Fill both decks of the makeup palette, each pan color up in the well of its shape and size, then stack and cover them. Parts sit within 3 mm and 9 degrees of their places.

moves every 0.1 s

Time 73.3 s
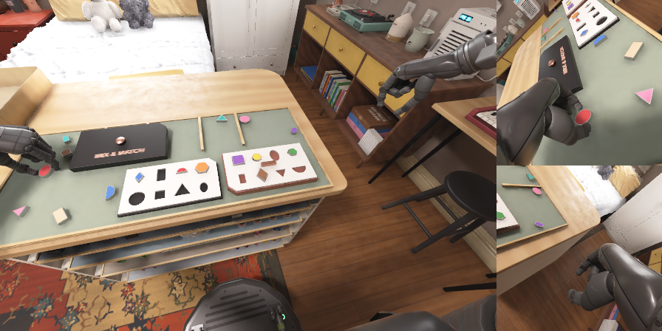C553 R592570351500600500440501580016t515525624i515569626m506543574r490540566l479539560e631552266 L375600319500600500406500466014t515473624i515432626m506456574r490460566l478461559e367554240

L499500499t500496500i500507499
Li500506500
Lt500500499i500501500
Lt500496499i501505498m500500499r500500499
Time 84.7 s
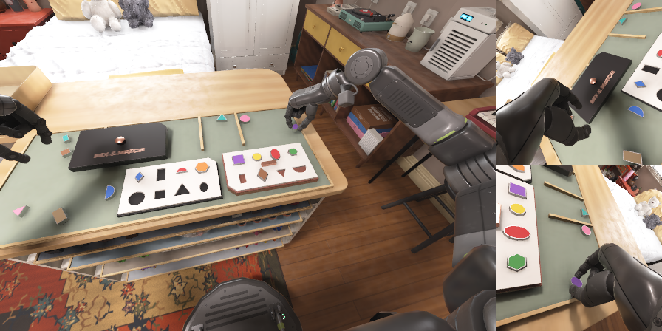C553 R539595360500600500409500541005t515533624i515561626m507544569r490540561l479540555e610567295 L400570310500600500478500402018t514476625i515430625m506457574r490460566l479461560e364542217

R476477479500493500500t501504499m500500497r500501498l500501499
R464483470500489500500
R457490463500487500500t500505499m499500500r499501500
R454495460500487500500e486500512
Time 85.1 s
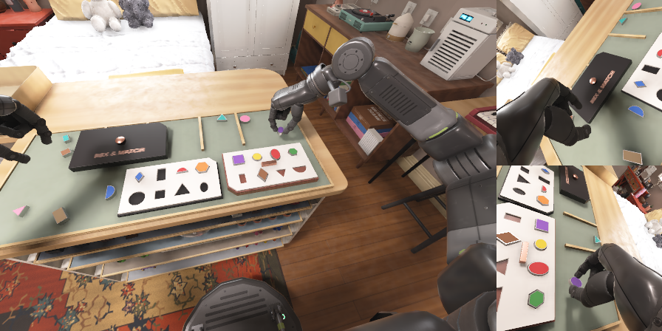C553 R523589347500600501403500526005t515532624i516561626m506544567r490541559l479541554e607566299 L400570310500600500478500402018t514476625i515430625m506457574r490460566l479461560e364542217

R454498460499487500500
R454499460499486500500
R454499460500486501500
R454499460500486501500
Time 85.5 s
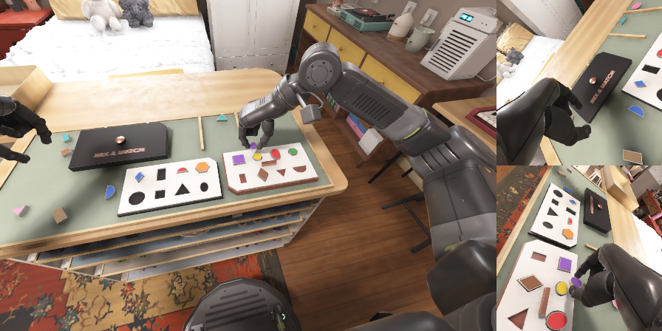C553 R504589331500600500400500506005t515532624i516561626m506544567r490541559l479541554e598567305 L400570310500600500478500402018t514476625i515430625m506457574r490460566l479461560e364542217

R454499459500486501500
R454499460500487500500
R456499462500487500500e461499516
R461501465500488501500
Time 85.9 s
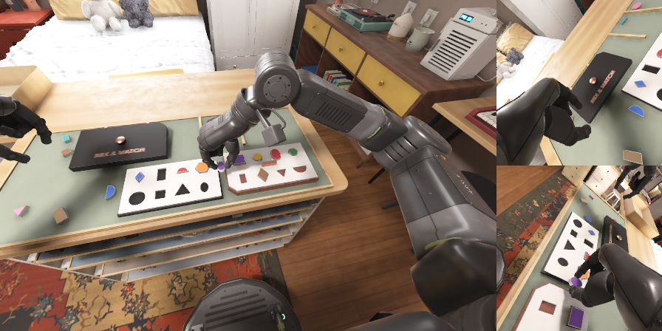C553 R484589315500600500401500486005t515532624i516561626m506544567r490541559l479541554e582568313 L400570310500600500478500402018t514476625i515430625m506457574r490460566l479461560e364542217

R468503471500490501500
R480510480499494500500
R490512490499497500500
R497509496500499501500
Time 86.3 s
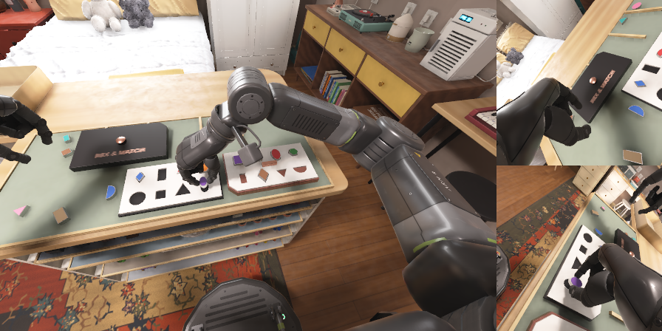C553 R476594308500600500402500478005t515532624i516561626m506544567r490541559l479541554e573570315 L401570310501600500478500402018t514476625i515430625m506457574r490460566l479461560e364542218

hold
hold
hold
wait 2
R502500499
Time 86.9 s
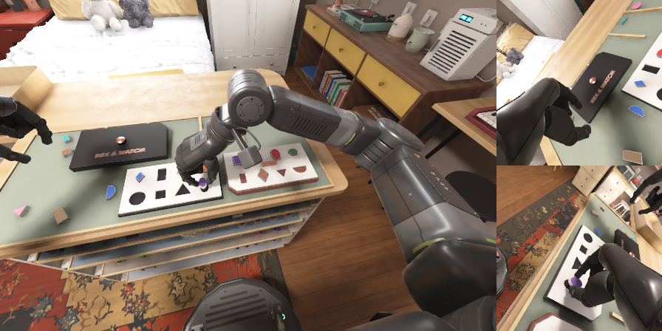C553 R476594308499600500402500479005t515532624i516561626m506544567r490541559l479541554e573571315 L400570310501600500478500402018t514476625i515430625m506457574r490460566l479461560e364542218

R503500499
hold
hold
hold
R500502500500501500500t501505499i500496499r500500501l500500501
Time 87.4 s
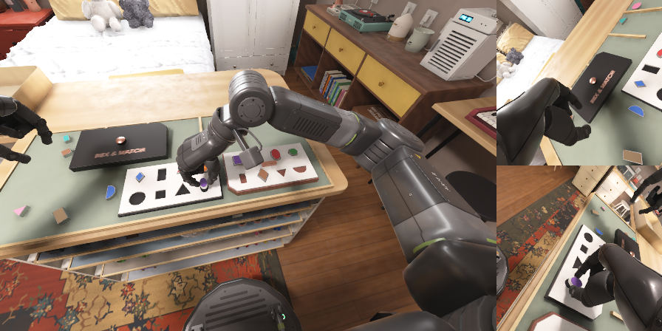C553 R477594308499600500402500479005t515532625i516561626m506544567r490541560l479541554e573571315 L400570310501600500478500402018t514476625i515430625m506457574r490460566l479461560e364542218

R500505500500502500500
R500506500
R501504500
R501502499500500500500
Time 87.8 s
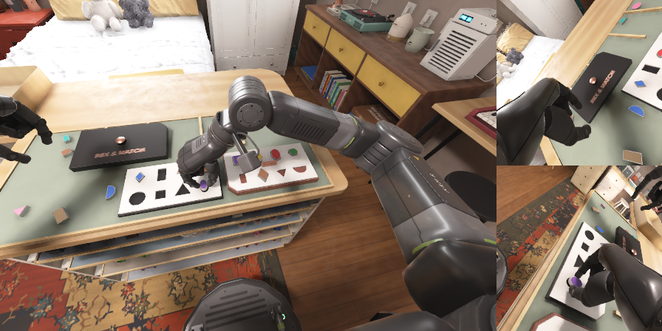C553 R476597308500600500402500480005t515533625i515562626m506544567r490541560l478541555e573572315 L400570310501600500478500402018t514476625i515430625m506457574r490460566l479461560e364542218

R501500499
hold
hold
Rt500503499i500498499 L495499507501494501500t501502500i500498500
R501500499t501500500i500499500 L488499517500488501500
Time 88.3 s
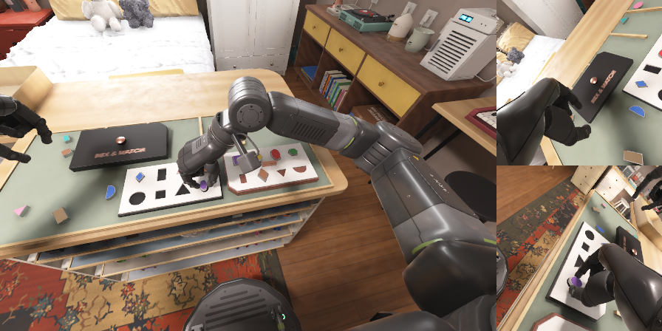C553 R476597308500600500402500480005t515532625i515562626m506544567r490541560l478541555e573572315 L400570311500600500481500402018t515477625i515429625m506457574r490460566l479461560e364542218

Rt500499500i500501500 L480500527500481500500t500502500e503490517
R501500500t500498500i500502500 L473501536500475500500e505486525
Rt500498500i500503500 L467505543501470500500
R501497500t500497500 L464512547500467501500
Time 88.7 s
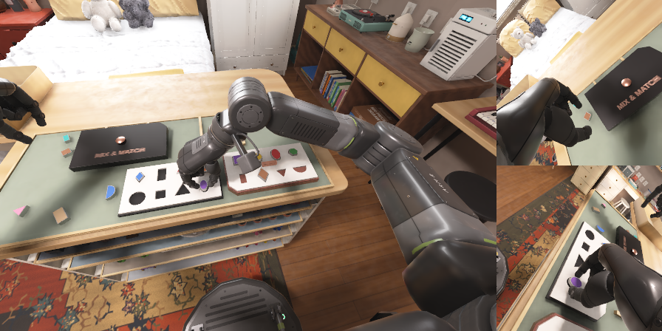C553 R476597308500600500402500480008t516530625i516563626m506544567r490541560l478541555e573573315 L388572326501600500515500401021t515479625i515428625m506457574r490460566l479461560e366537228

R502489499t500497500i500504500m500500502r500500502l500500501 L464522547500467501500
R503477500500501500500i499503500l500499503 L467528544501469501500
R510466503500504500500m500501503r500500502l501498503 L474535534501475501500e513501537
R520460507500507500500i499500500m500500502r500500502l501499503 L482537523501482501500
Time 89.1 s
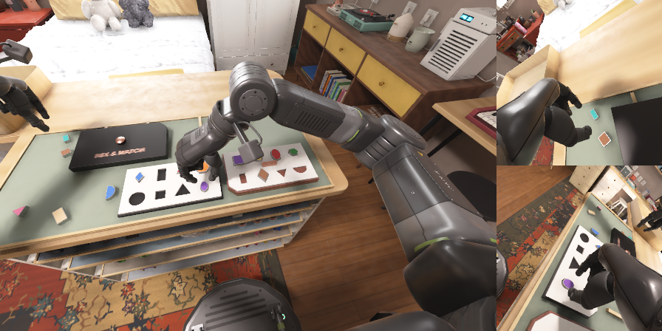C553 R478589308500600500401500483013t515528625i515567626m506544570r490541563l478539558e574568315 L375584343501600499555499416021t515479625i515428625m506457574r490460566l479461560e372536245

R534460513500511500500m500500502r500500502 L491532512501490501500
R545463518500515500500m500500502r500500502 L497525504
R552470522500518500500m500500502 L500513501
R556478523500520500500m500500502r500499501e548486479
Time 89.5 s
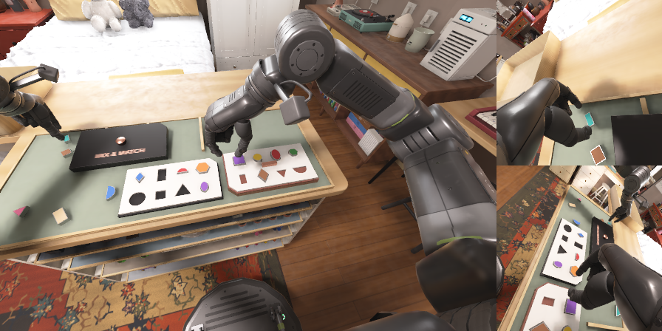C553 R495574316500600500400499503013t515527625i515567626m506544572r490541565l479539559e588561311 L372595347500600500562500421021t515479625i515428625m506457574r490460566l479461560e373540249

R558486524500520500500m500500502r500499501e549489474
R559491524500521499500
R560495525499521499500
R560498525499521500500m500500501 L501499499
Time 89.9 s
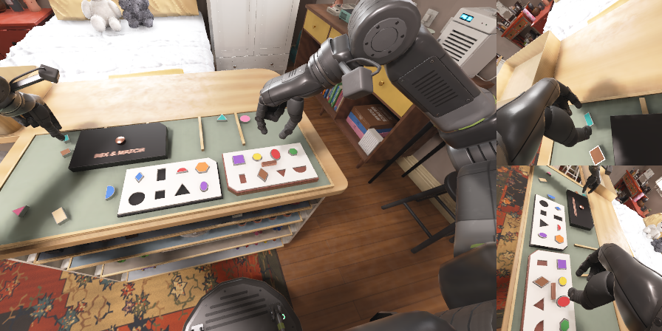C553 R519570326500600500406500533013t515527625i515567626m506544574r490540566l479539559e608557299 L372594347500600500562500421021t515479625i515428625m506457574r490460566l479461560e373540249

R560500525500521500500 L501499499
R559499525501521499500
R558499525500521499500
R557499525500520499500
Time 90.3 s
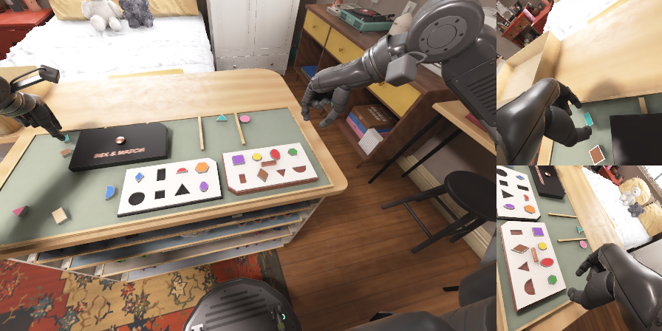C553 R544570337499600500420500560013t515527625i515567626m506543574r490540566l479539559e621556284 L372594347500600500562500421021t515479625i515428625m506457574r490460566l479461560e372540249

R551499522500518499500
R544499518501516499500
R533499513500512500500
R523499509500508500500
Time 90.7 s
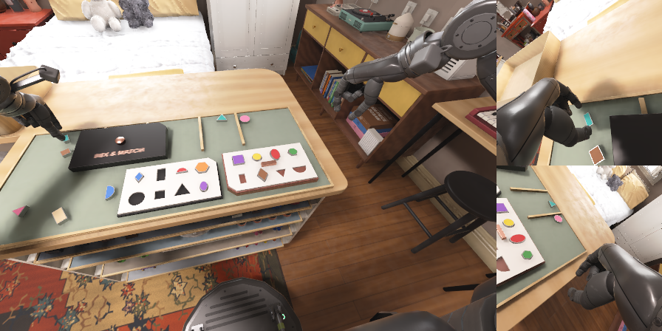C553 R563570345500600499436500577013t515527625i515567626m506543574r490540566l479539559e626555276 L372594347500600500562500421021t515479625i515428625m506457574r490460566l479461560e372540249

R512499505
R504499501501502499500
hold
hold
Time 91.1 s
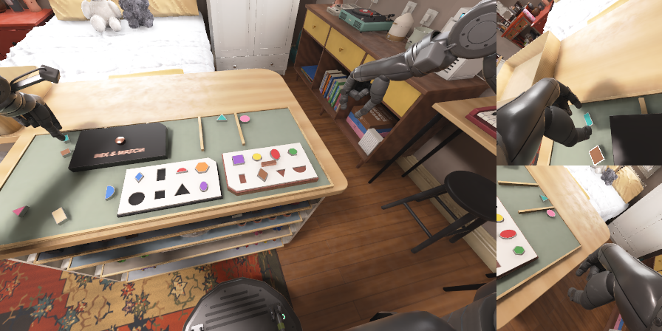C553 R566570346500600500439500580013t515527625i515567626m506543574r490540566l479539559e627555274 L372594347500600500562500421021t515479625i515428625m506457574r490460566l479461560e372540249

hold
hold
R498499498
hold
hold
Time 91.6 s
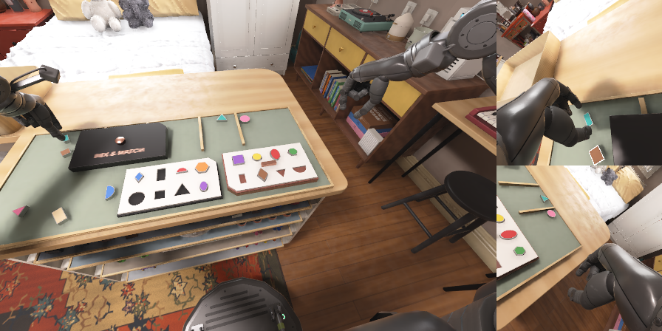C553 R565570346500600500439500580013t515527625i515567626m506543574r490540566l479539559e627555275 L372594347500600500562500421021t515479625i515428625m506457574r490460566l479461560e372540249

hold
L500506498
L500514497
L500515498
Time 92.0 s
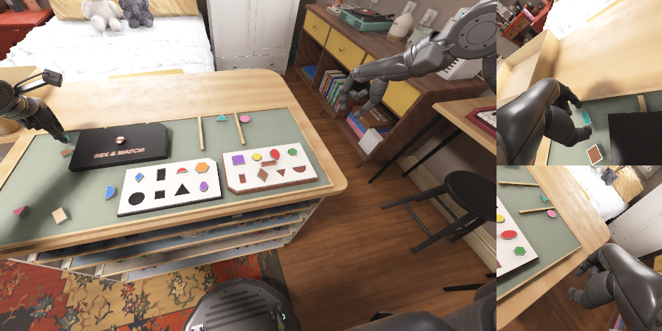C553 R565570346500600500439500580013t515527625i515567626m506543574r490540566l479539559e627555275 L372597347500600500562500421021t515479625i515428625m506457574r490460566l479461560e372541249

R499498499 L500510499
L500504499
hold
hold
Lt500496500i500502500
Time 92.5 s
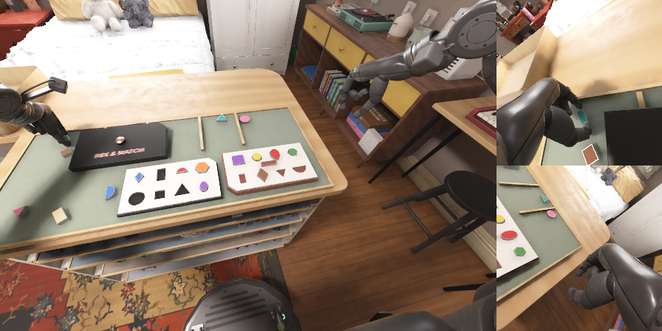C553 R565570346500600500439500580013t515527625i515567626m506543574r490540566l479539559e627555275 L372600347500600500562500421021t515478625i515428625m506457574r490460566l479461560e372542249

L500499499t500494500i500504500
hold
Lt500493499i500505500
R500499499 L499500500t500494499i500504500
